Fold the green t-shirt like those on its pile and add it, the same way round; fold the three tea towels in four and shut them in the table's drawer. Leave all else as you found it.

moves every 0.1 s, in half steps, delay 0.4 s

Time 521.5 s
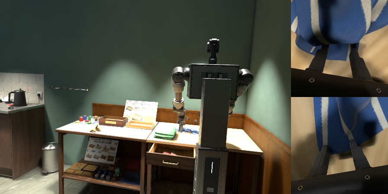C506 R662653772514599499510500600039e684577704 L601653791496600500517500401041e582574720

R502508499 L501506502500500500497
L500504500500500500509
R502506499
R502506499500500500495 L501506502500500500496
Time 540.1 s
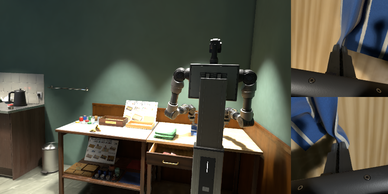C506 R707630767505587550510450586002e713589663 L635630783527586544475550417003e563586710

R493516465487496497500 L494514460490502509500
R493520467487496497500 L492520463490500509500
R494522470486496495500 L493524465490498511500
R497526472484496496500 L491528467488500511500
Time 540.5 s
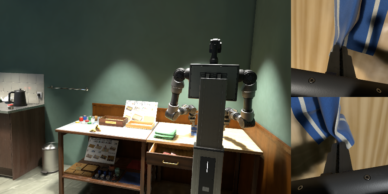C506 R706632759506590543505457590002e713589660 L633632774522590539472544414003e564588704

R497528482485496498500 L496530478488500509500
R500532492485498500500 L499530490488500509500
R503534505487500497500 L501532504490498509500
R504534515489500499500 L504534515490498509500
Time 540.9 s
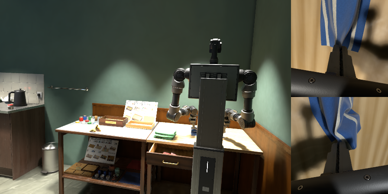C506 R705636753508593535501465594002e712590658 L632636767516593532470536412003e567589700

R506530523491500498500 L507530525491498506500
R507526527492500500500 L507526527493500506500
R508522529492502500500 L506524530495500505500
R508520529494502502500 L506520530495500503500
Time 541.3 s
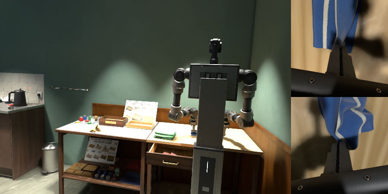C506 R705643752508596525500474597002e711590661 L631643765510596525468526409003e571590700

R507516525496500501500 L505516526
R505512517496500499500 L505512517496500501500
R502506508
R502500501500500500500 L501500502
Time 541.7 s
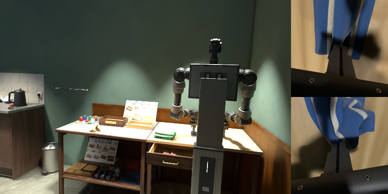C506 R706649757508598520500480598002e711587669 L633649771506598520467521408003e575587708

hold
hold
hold
R499490504506498500500 L500490506505500497500
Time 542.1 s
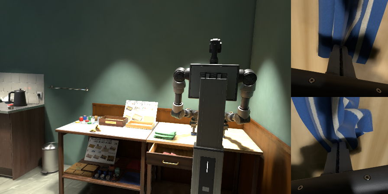C506 R707651761508598517500483598002e711585675 L634651774505598517467518407003e578585712

R500478508515498502500e497510474 L501478510512502491500
R499464511524496504500e498514461 L501462512519502485500
R497454511529496507500e503514456 L502454514524504481500
R500448515533496506500e507512455 L503448518527506478500
